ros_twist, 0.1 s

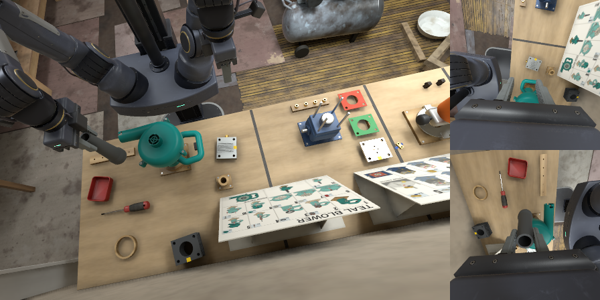R 412 -119 373, 0 0 -100, -100 0 0, 32. L 307 268 402, 0 0 -100, 100 5 0, 46. Base. Camera 714 242 888, -36 -3 -93, 19 98 -10

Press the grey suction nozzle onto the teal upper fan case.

right_twist: {linear: {x: -0.064, y: 0.178, z: 0.117}, angular: {x: 0.00, y: 0.00, z: 0.00}}
right_gripper: {position: 0.023}
left_twist: {linear: {x: 0.000, y: 0.000, z: 0.000}, angular: {x: 0.00, y: 0.00, z: 0.00}}
left_gripper: {position: 0.046}
cmd_vel: {linear: {x: 0.000, y: 0.000}, angular: {z: 0.00}}
